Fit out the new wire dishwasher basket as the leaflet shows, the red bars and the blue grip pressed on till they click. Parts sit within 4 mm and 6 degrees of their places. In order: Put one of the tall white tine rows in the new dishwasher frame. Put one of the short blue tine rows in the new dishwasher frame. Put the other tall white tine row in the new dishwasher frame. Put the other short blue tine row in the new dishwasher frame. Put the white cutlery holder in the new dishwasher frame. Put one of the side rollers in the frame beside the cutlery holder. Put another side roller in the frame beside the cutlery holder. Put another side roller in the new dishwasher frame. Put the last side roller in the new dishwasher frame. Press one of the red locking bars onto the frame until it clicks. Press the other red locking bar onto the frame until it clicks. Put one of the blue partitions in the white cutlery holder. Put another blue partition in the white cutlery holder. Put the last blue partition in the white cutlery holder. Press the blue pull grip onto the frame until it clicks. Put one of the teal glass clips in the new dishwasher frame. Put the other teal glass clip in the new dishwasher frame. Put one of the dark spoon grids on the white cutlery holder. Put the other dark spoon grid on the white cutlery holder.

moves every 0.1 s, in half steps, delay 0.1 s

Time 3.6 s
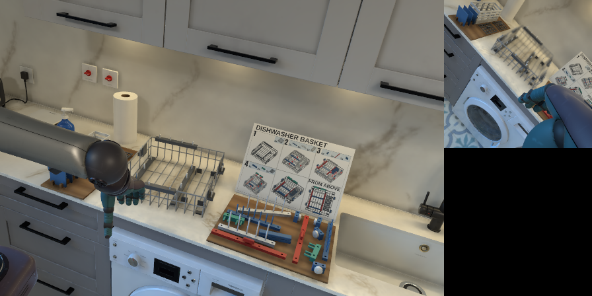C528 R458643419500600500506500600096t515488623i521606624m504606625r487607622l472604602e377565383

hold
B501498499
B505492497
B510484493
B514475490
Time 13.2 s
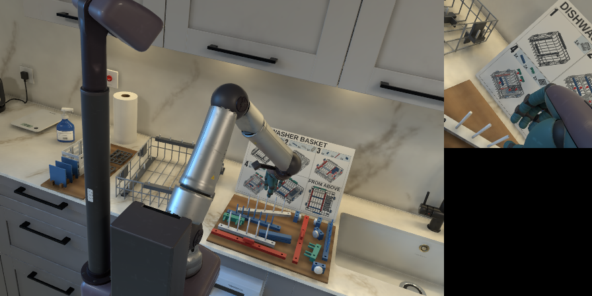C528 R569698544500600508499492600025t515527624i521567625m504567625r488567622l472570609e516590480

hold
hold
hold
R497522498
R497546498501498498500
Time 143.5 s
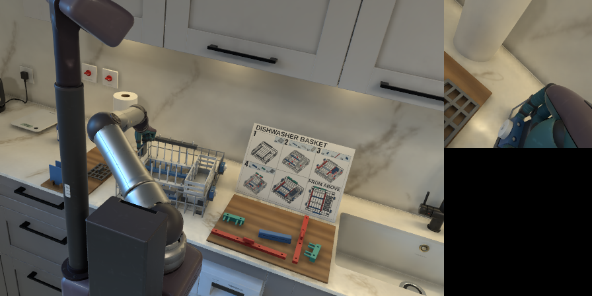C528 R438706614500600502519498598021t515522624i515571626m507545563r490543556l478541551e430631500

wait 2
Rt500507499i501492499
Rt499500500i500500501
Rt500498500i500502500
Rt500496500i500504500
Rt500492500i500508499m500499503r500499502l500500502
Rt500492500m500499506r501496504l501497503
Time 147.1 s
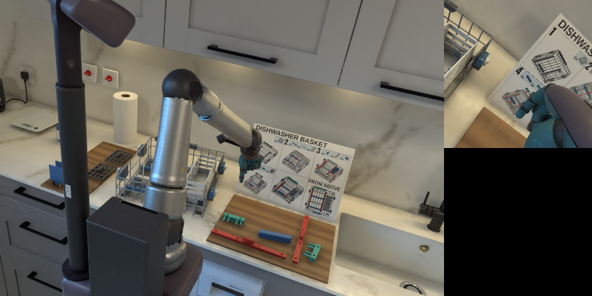C528 R550686544500600501529499596031t515515624i515578625m507544574r490540566l479539560e489583474

R643500407500504500500
R643500407498506499500e573524519
R642498408e577528520
R642500408500504500500e583534519
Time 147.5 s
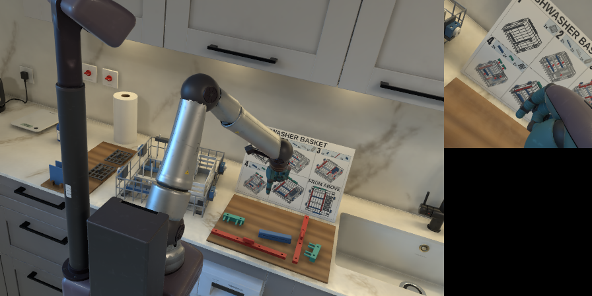C528 R573686530500600500532500595031t515515624i515578625m507544574r490540566l479539560e501587476

R637514412500504500500e593542516
R626540417500504500500e601552515
R600574432e597556517
R565606456e587560520
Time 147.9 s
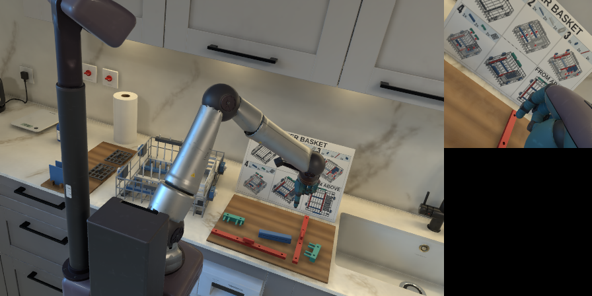C528 R595689516500600500534500594031t515515624i515578625m507544574r490540566l479539560e516594479

R532618477
R510608490
R501578496
R497544498
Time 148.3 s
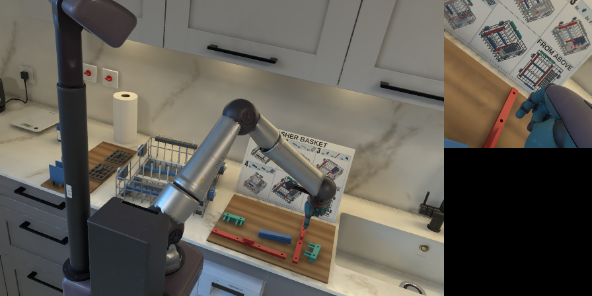C528 R602707512500600500534500594031t515515624i515578625m507544574r490540566l479539560e527603482

hold
hold
hold
hold
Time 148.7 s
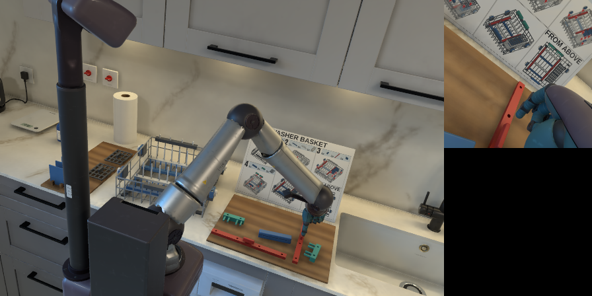C528 R601711512500600500534500594031t515515624i515578625m507544574r490540566l479539560e528603482

hold
hold
R496498499
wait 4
R498516499
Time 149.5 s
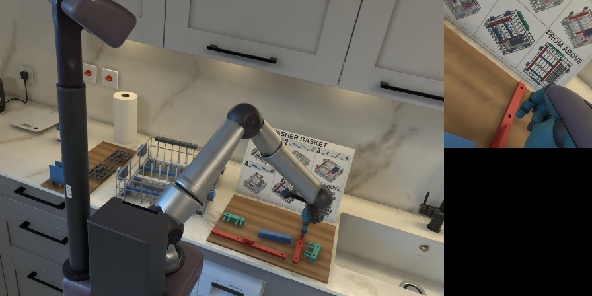C528 R601711512500600500534500594031t515515624i515578625m507544574r490540566l479539560e527603482

R498534499
R498544499500502500500
R498538499
R496524499
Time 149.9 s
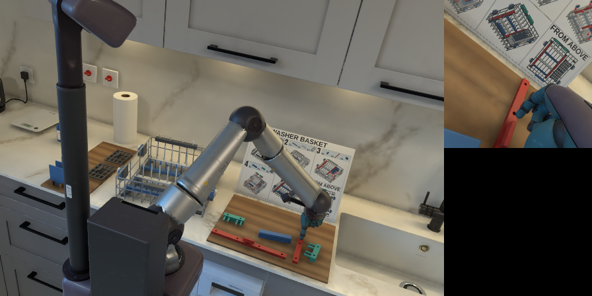C528 R601718512500600500535500594031t515515624i515578625m507544574r490540566l479539560e530606483

R497512498
hold
Rt500506500i500495500
hold
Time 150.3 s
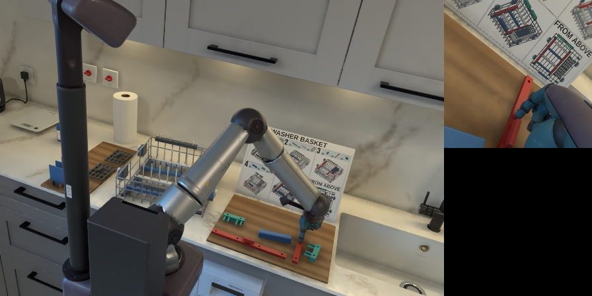C528 R601719512500600500535500594029t515517624i515577625m507544574r490540566l479539560e531607483

hold
Rt500504500i500496500
Rt500499500i500496500
Rt500501500i500499500
Rt501508499i501493499m500499499r500500499l500500499
Rt502517496i502486497m500500497r500500497l501500497
R498496499t502521495i502481495
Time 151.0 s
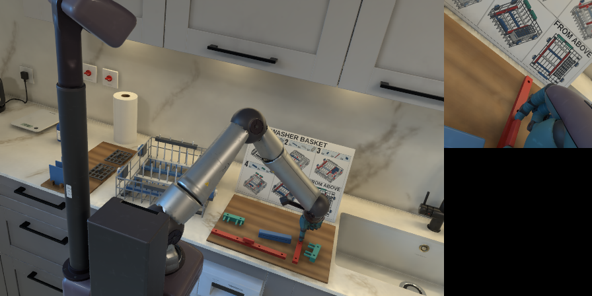C528 R601719512500600500535500594021t515521625i515572625m507544574r490540566l479539559e531607483

R498486499t501519495m500500497r500500497l501501497
R498474499t501520495i502480495m500500497r500500497l501500497
R498464499m500500497r500500497l500500498
R498462499m500500497r500500497l500500498e482486501
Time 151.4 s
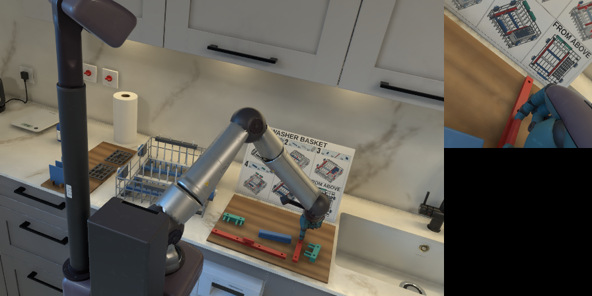C528 R601716512500600500535500594020t515523624i515572625m507544569r490540561l479539555e529605482

R498472499m500500497r500500497l500500498
hold
Rm500500497r500501498l500501498
hold
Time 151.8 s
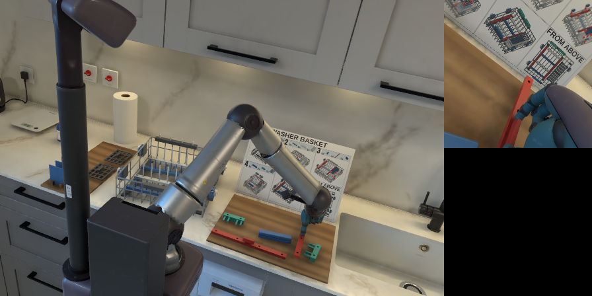C528 R601712512500600500535500594020t515523624i515572625m507544566r491540558l479540553e528604482

hold
R498472499m500501498r499501499l500501499
R498440499
R498400499
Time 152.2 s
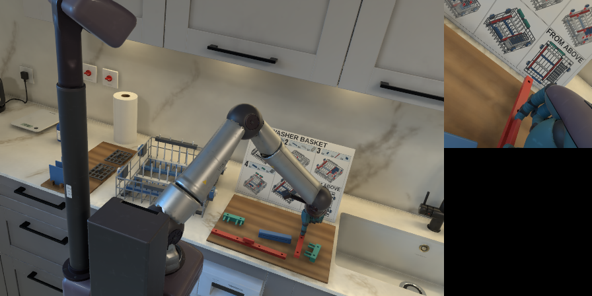C528 R601711512500600500535500594020t515523624i515572625m507545563r490541557l478541551e526602482

R493374500r500501499l500501500
R474368508e431444479
R447378521500498500500e418444480
R408416541e407444481
